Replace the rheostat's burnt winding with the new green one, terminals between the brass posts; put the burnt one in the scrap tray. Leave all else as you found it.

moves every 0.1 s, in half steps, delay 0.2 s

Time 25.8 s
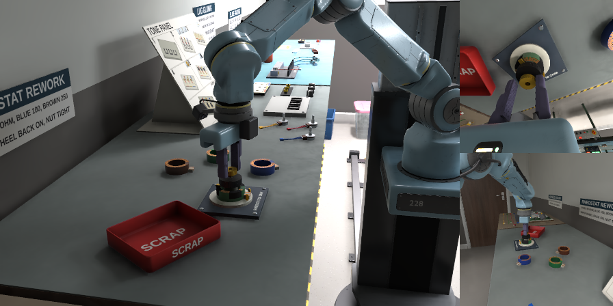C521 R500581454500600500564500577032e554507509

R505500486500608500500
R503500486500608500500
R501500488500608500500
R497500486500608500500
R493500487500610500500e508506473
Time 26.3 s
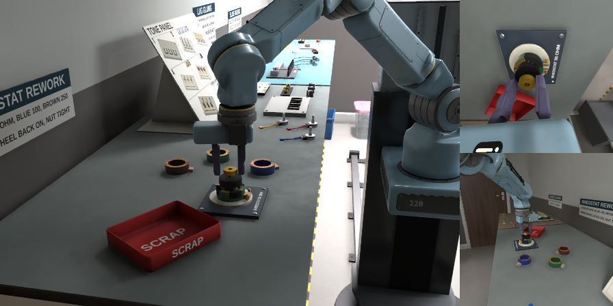C521 R501581450500600500599500489032e558505502

R491502489500612500500e506506473
R489500491500614500500e508506471
R487500493500612500500e508508471
R486500497500614500500e506510473
R486500499500614500497
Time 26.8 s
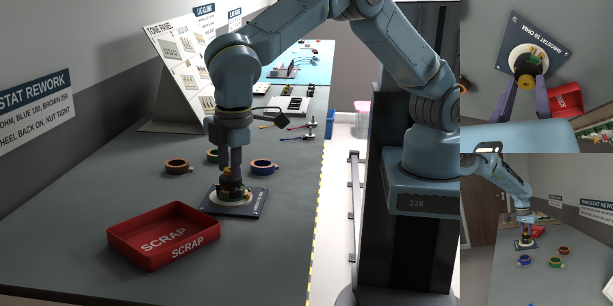C521 R499581447500600500541500409032e561506495

R490500501500584500500
R496500502500538500489
R502500504500480500500
R508500501500424500500
R510500499500394500500
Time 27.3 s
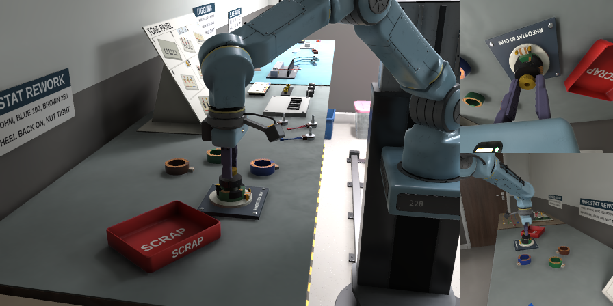C521 R496581448500600500474500404024e562507489

R510500501500386500500
R510500503500384500494
R508500505500386500500
R507498507500390500500e487496533
R505498510500392500500e485498535
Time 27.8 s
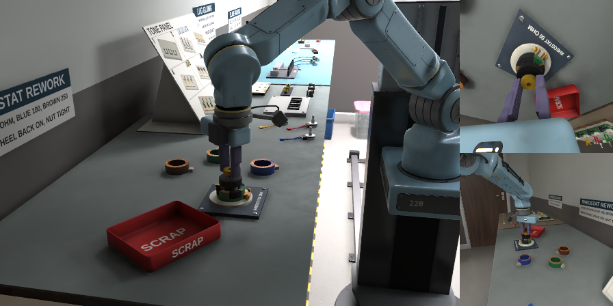C521 R499581449500600500565500424022e561506495

R503498510500392500500
R501500510500390500500
R499500510500392500500
R497500510500392500500
R495498508500396500500
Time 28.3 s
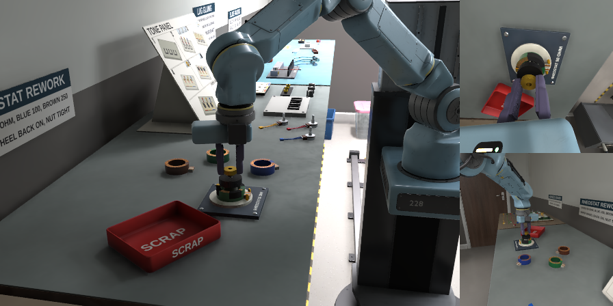C521 R500581451500600501599500516022e557506503

R493498509500396500500
R493498507500398500500
R492496505500410498500e482514522
R494496502500448498500
R498500502500482500500
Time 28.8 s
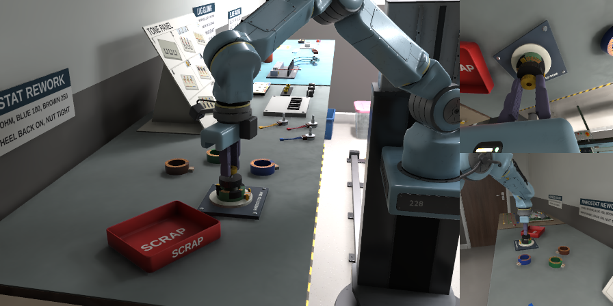C521 R499581453500600500544500590022e554507509

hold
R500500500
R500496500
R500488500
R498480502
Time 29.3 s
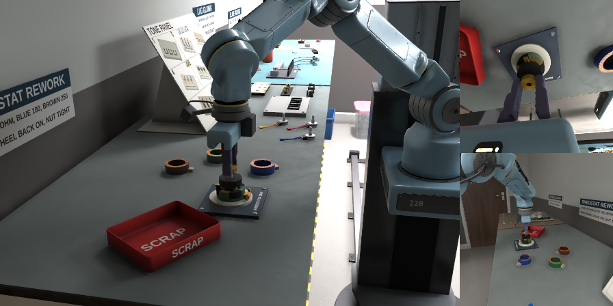C521 R498580454500600500529500596022e552508510

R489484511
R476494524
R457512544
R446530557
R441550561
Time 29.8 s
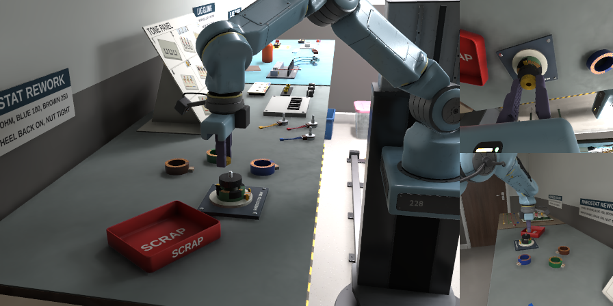C521 R493578459500600500529500596023e551509513

R446558553
R457560542
R472552528
R487536515
R496520504
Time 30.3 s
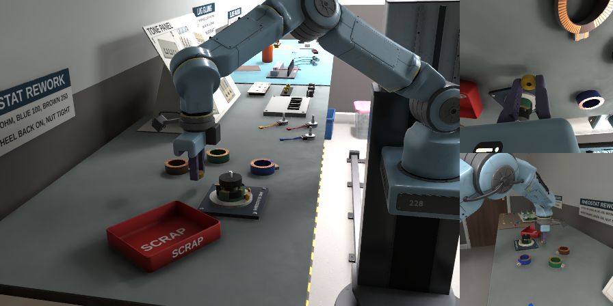C521 R481592472500600500530500596022e544518518

R500510500
R500506500500500500510
hold
R500502502
hold
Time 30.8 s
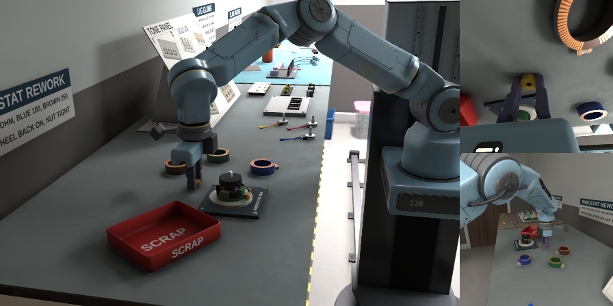C521 R480595472500600500529500596027e543520518

hold
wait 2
R500486502
R502468500500500500520
R513446491
R526430478
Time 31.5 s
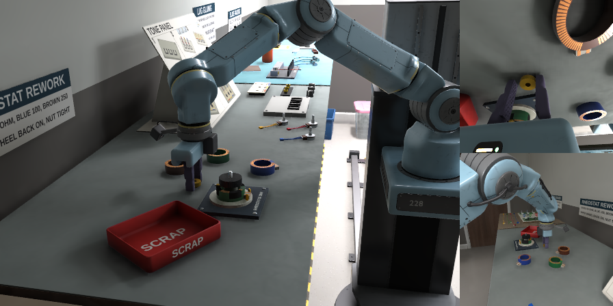C521 R480595473500600500529500596032e543519518

R545424462e533458489
R560430449e537456485
R566448445e537462481
R560468449
R541500463
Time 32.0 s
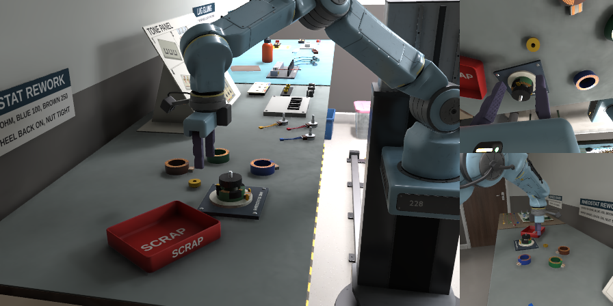C521 R489577465500600500529500596052e550509516

R522526480
R509548491
R504554498
R500546500
R498528498500500500496
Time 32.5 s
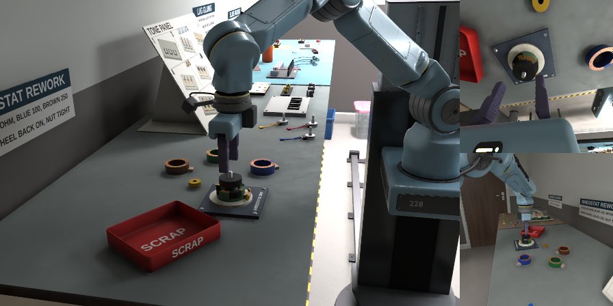C521 R499579457500600500529500596052e554506513

R498514498
R500508498500500500484
R500502498
hold
hold
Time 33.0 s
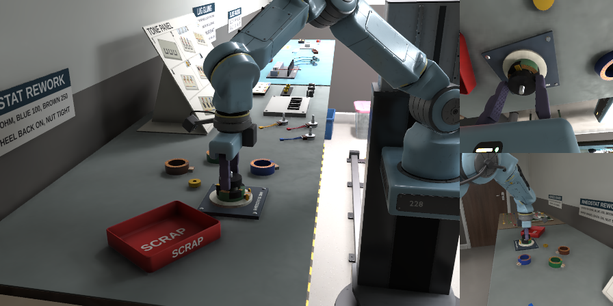C521 R499586456500600500529500596042e552509512

R500500500
R500500500500500500490
hold
R500498500
R500486500
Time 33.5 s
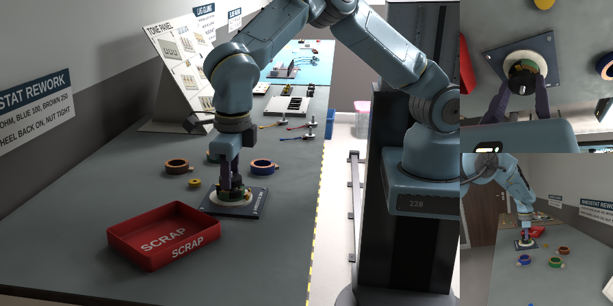C521 R499586456500600500529500596041e552509512

R500470500
R500452500
R500442500
R500452500
R500474504
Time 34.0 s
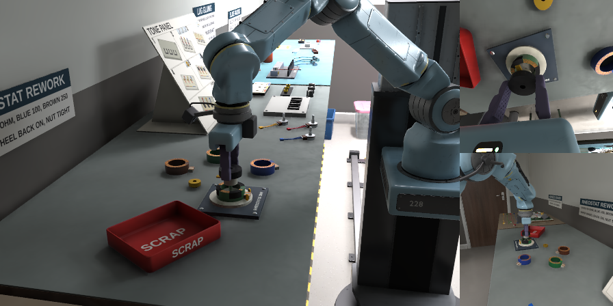C521 R499578456500600500529500596041e554506512

R498490520
R497498542
R496510571
R495524589e503484564
R495542593
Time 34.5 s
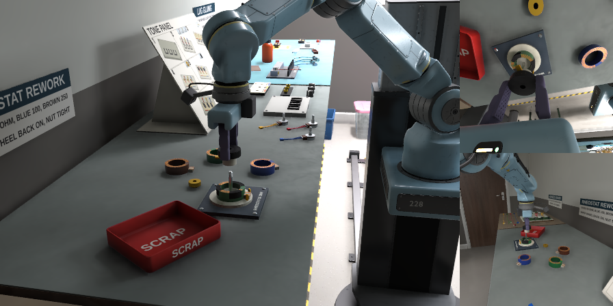C521 R498573462500600500529500596041e557502517

R497558585
R499564560
R497558542
R498540520
R500522506
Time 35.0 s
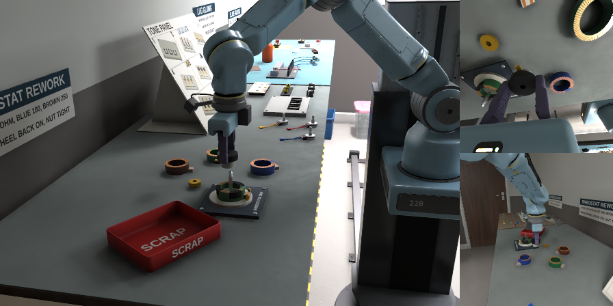C521 R498585482500600500529500596041e556502529

R502512500
R500508500500500500510
R500502500500500500508
R500502500
R500500500
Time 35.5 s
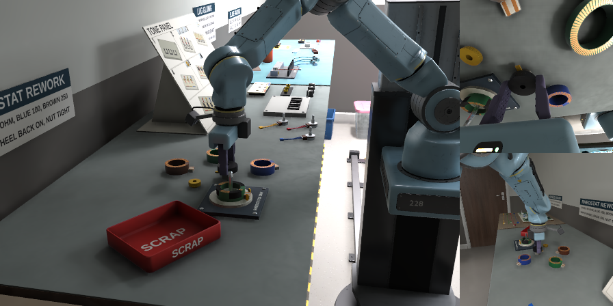C521 R498592485500600500530500596048e554504530

hold
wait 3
R500486502
R500470502
R502450494500500504500
R501442482503500510514
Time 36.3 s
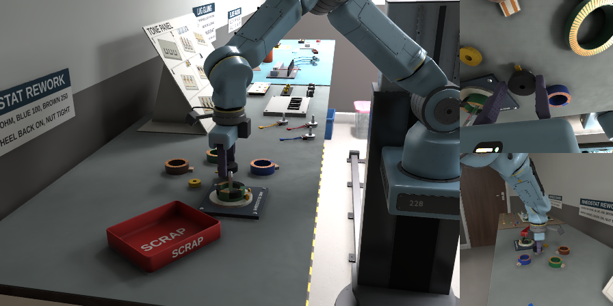C521 R498591485500600500530500596049e554503530

R502452456506496520500
R502470430509496531500
R503486409511496541500e529484431
R502494405512494543500
R502498420509494537500
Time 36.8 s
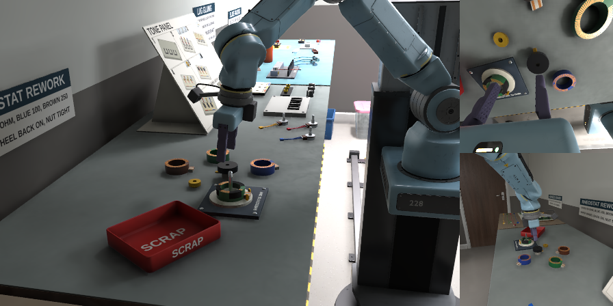C521 R498579476486599504528500596063e562497523

R503500444506496526500
R502514472503498514500
R499532488
R498548498500500502500
R500554500
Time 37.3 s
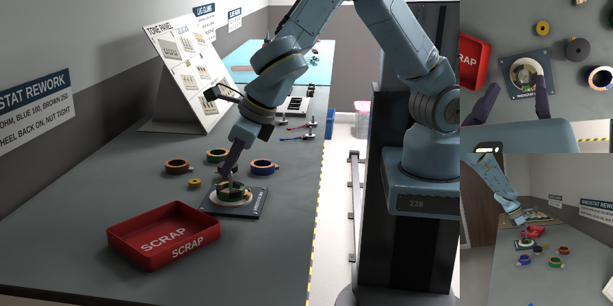C521 R498579458459590511524500597063e566496508

R502544498
R500528498500500500496
R500514498
R500508498500500500484
R500502498
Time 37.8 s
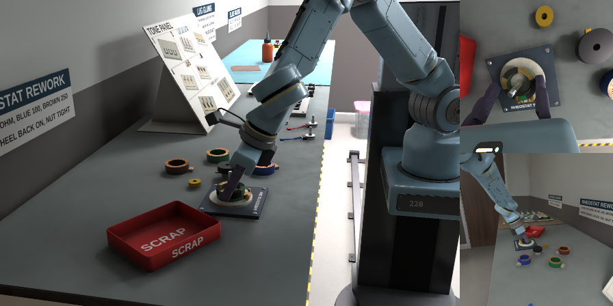C521 R498590458458590511525500597062e563500505

R498500498
R498500498
hold
R500500498500500500492
hold
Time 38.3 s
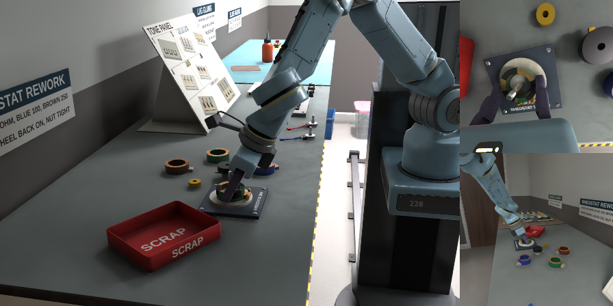C521 R498591458458590511525500597053e562500504

R500498500
R500486500
R500470500
R500448500
R498432498
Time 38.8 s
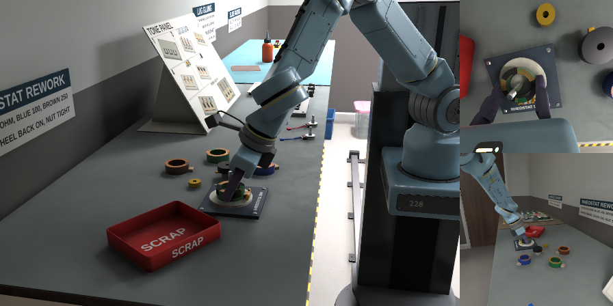C521 R498590458458590511525500597053e563500505

R491430491500498500500
R484442479e500498502
R466464457500496500500
R449486438500494500500
R440500423500494500500
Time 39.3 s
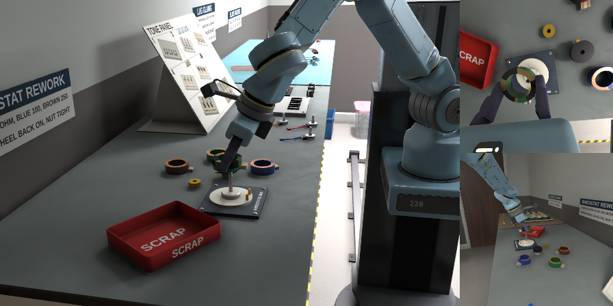C521 R495573454458590510523500597053e565498505

R435504419500494502500
R435520419500492502500
R440538427500492502500
R453556444500494502500
R469568462
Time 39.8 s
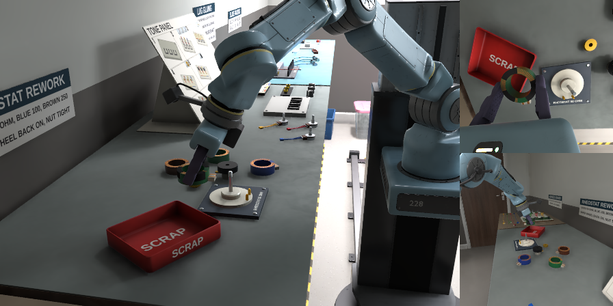C521 R480574436458590508518500598053e556513491

R484566479500498500500
R493556493500498500500
R498536500
R500524502
R500514500
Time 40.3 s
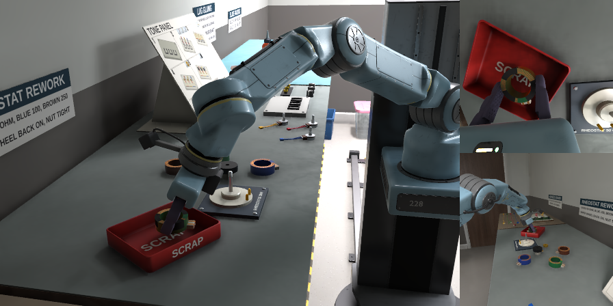C521 R473590427457590507515499599053e550530481

R500506500500500500510
R500502502500500500508
hold
R500500502
hold
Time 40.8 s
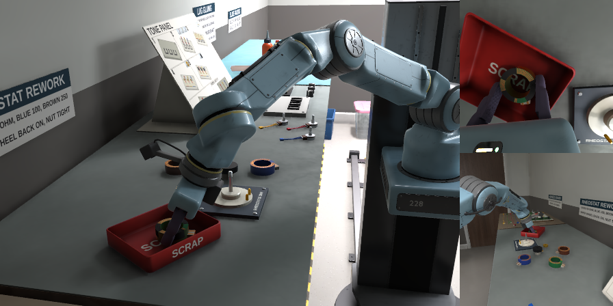C521 R473594427457590507515500599061e549531482

hold
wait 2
R500488502
R500474502e501492510
R500462504
R501462508500502498500
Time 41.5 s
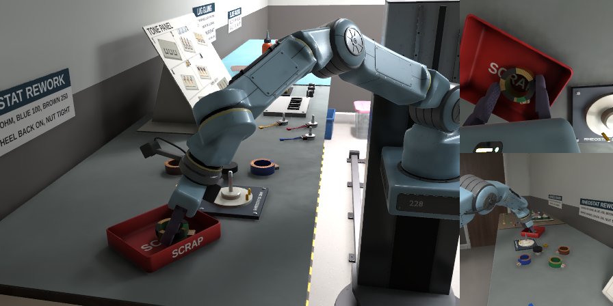C521 R473592427457590507515500599061e549531482

R508472523500506496500
R514490545498510494503
R518500573497516490500
R524500594497520486500
R528500602497524484500
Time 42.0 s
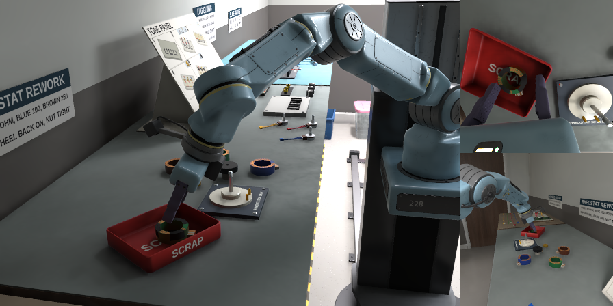C521 R476586437462592508522500598064e550522490

R529500604495524484500
R529502604495524484500e504458580
R529500606493524485500
R528500602493524485500
R528500602493524485500
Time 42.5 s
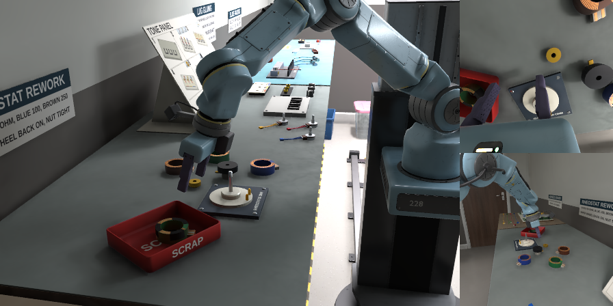C521 R484586465477597510543501590064e552509511

R526502602493524485500
R527500604491524485500
R528500602491524487500
R528500602491524487500
R525500590491520489500e517486565
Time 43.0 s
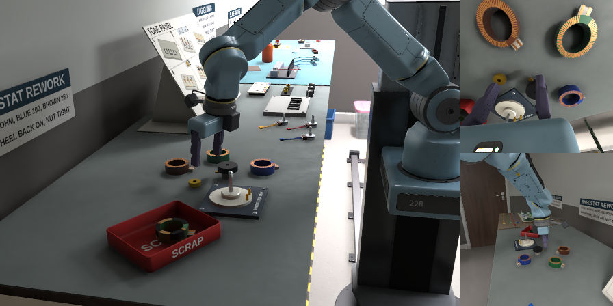C521 R491586490490599506560501580064e556502526

R520500577493518491500
R514500553495512492500
R509500531496506496500
R503500514498504498500
hold
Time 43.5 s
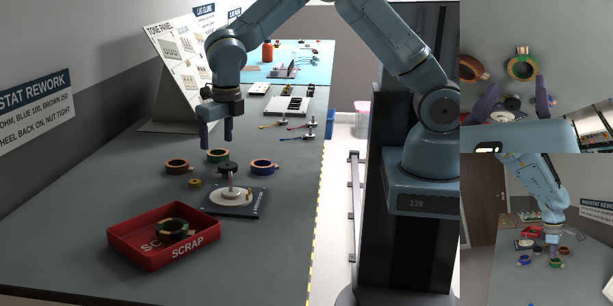C521 R497586510500600500572500569064e562497542

hold
hold
R498512500
R498522502
R498528502
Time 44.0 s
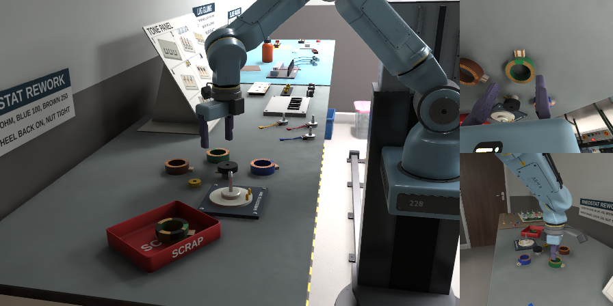C521 R497586511500600500573500568064e562497542

R500526502
R498526500
R498520498500500500495
R498514498
R498508498500500500484
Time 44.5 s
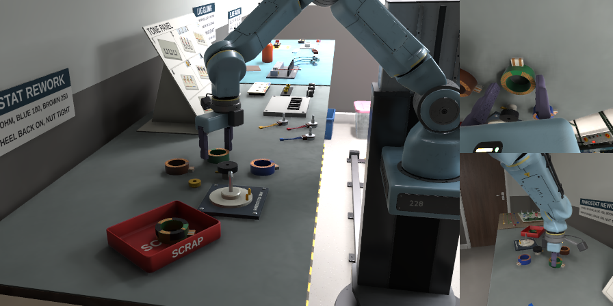C521 R496593511500600500573500568064e559500543

hold
R498502498
hold
R500502500500500500493
R500502500500500500504
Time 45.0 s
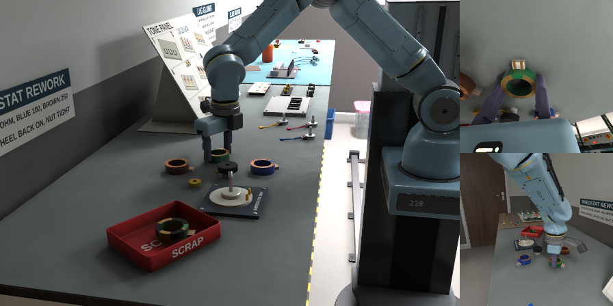C521 R496595511500600500573500568051e558501542

hold
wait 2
R502488496500504500500
R501470488500510500500
R502442470500528500500
R502426450500550500500
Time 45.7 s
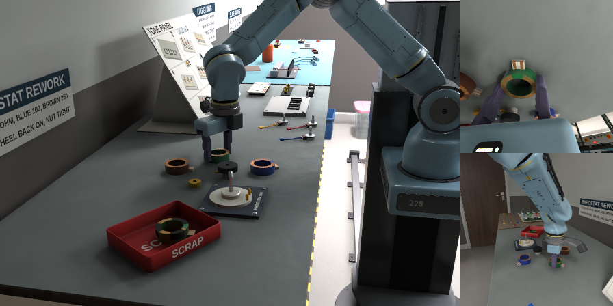C521 R496593510500600500574500567051e559500541

R502424430500570500500
R501436418500582500500e513486441
R503458409500588500500e505496437
R505480409500590500500e499504434
R503494407500592500500e496510432
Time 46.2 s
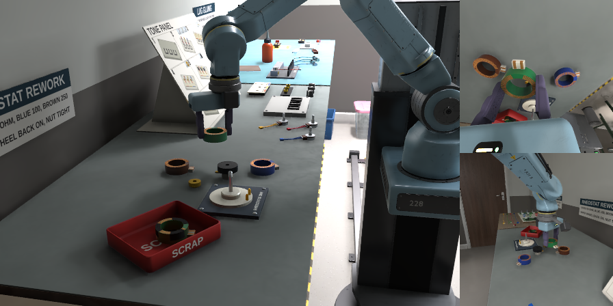C521 R496577496500600500597500523051e563495530

R503500409500592500500
R505500407500594500500
R502500405500594500500
R502500405500594500500
R503502407500594502500
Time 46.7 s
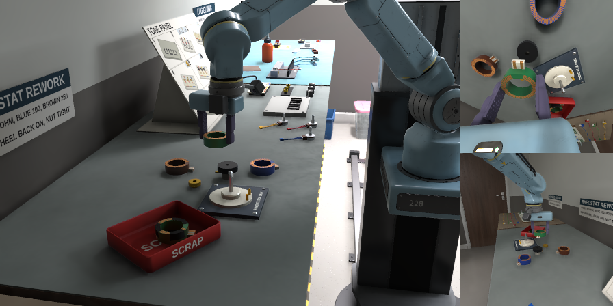C521 R497574471500600500581500441051e562498512

R503500417500584502500
R502502432498568500500
R500514454498548500500
R502532472500530500500
R501546488500514500500
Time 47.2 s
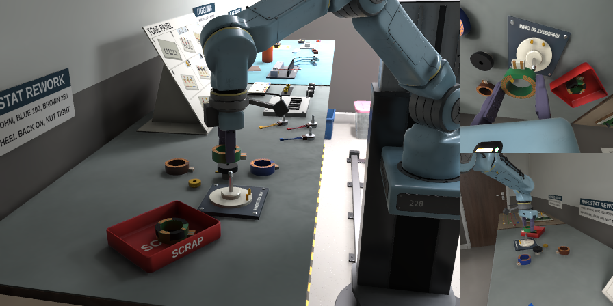C521 R497574448500600500515500401051e562505493

R502550498e486514499
R500540502
R500524502
R500512498
hold
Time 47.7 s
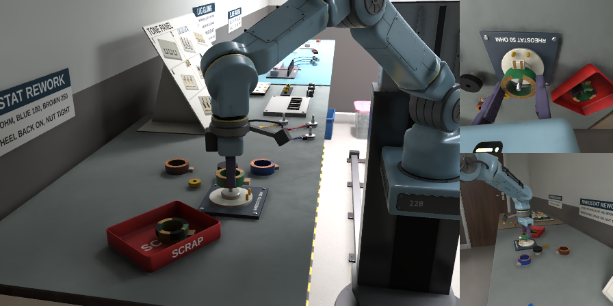C521 R497585444500600500501500400051e560509490

R500500500
hold
R500498500500502500500
R500502502
hold
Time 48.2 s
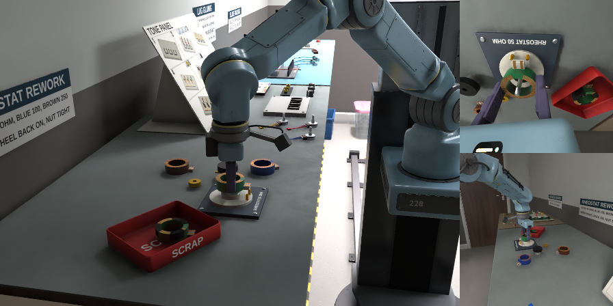C521 R497587444500600500501500400051e560510490

R500504502
R500508502
R500512500
R500510500
R500510500
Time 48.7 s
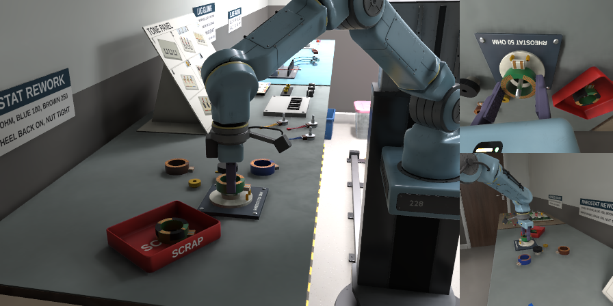C521 R497588445500600500500500400051e559510490

R500510500
R500510500
R502508500
R502508500
R500510500
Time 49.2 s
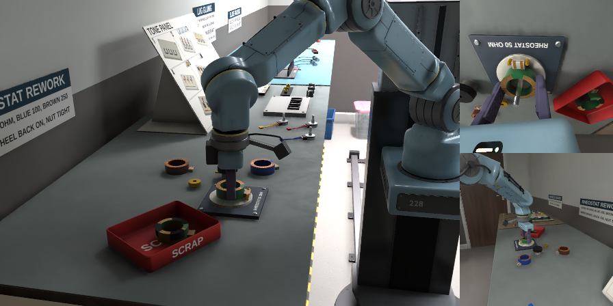C521 R497591445500600500500500400051e559511490

hold
R500500500
hold
hold
hold
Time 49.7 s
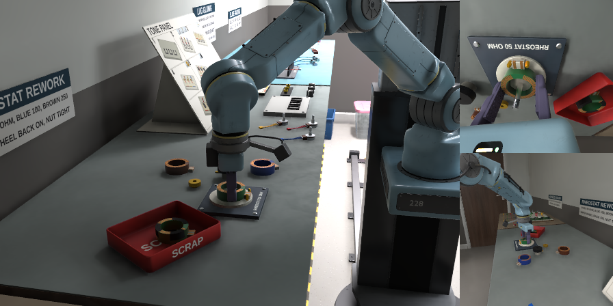C521 R498591445500600500500500400051e559511489

hold
hold
R500500500500500500510
R500500500500500500509
hold
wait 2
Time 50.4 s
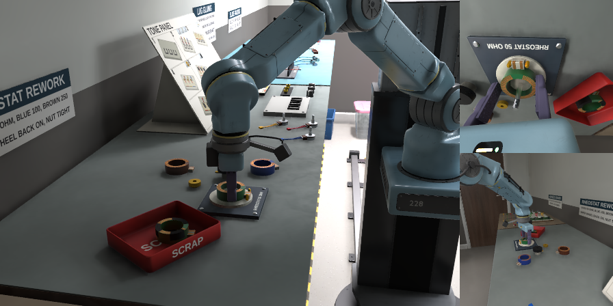C521 R498591445500600500500500400060e559511490

hold
R500486496
R500470494
R500452498500496500500
R500444504500490500500
R499456512500480500500
R499478518500464500492
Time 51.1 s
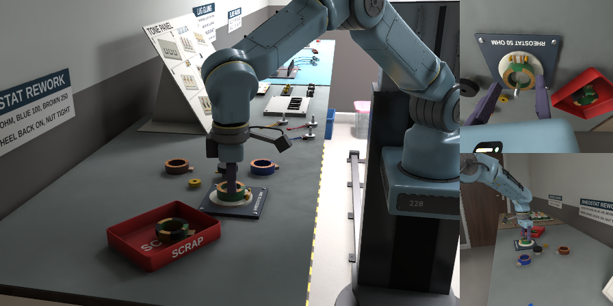C521 R498585444500600500501500400060e560509490

R498494528500446500500
R501498536500432500500
R500500544500416500500
R500500548502406500500
R500500550502400500500
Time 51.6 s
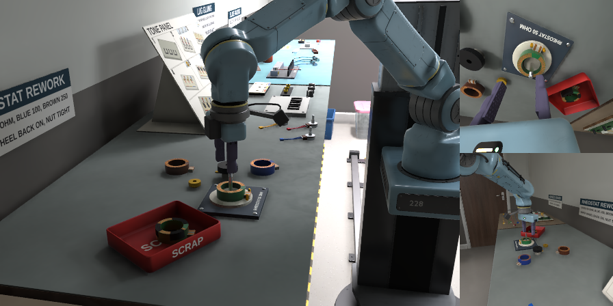C521 R498579450500600500540500408052e561505496

R500500552500396500500e491486559
R500500554500396500500e491488561
R498500554500396500500
R500498552500396500500
R500500554500396500500
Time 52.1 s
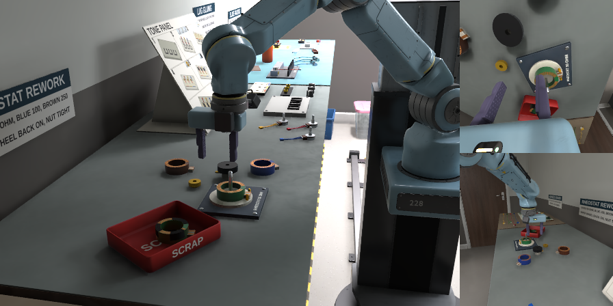C521 R498579465500600500599500487052e559501513

R500500552500398500500
R500500548500402500500
R500500544500412500500
R499502538500426500500e495502543
R498506528500442500500e493506535
